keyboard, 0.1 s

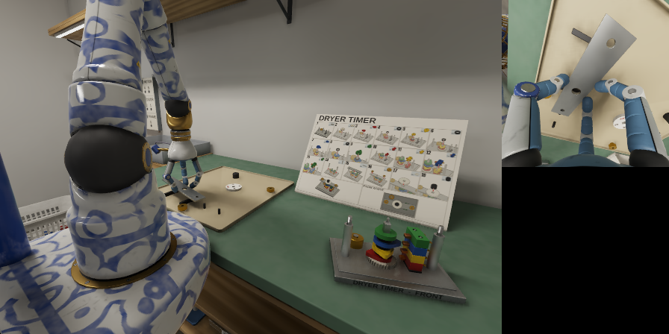R -214 269 699, 0 100 1, 64 0 77, 38, tips 0 -36 147, 17 15 145, -17 14 144. Base. Camera 320, 0 29 96, 100 0 0

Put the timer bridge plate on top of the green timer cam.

> d17 r4 s12 e5 x17
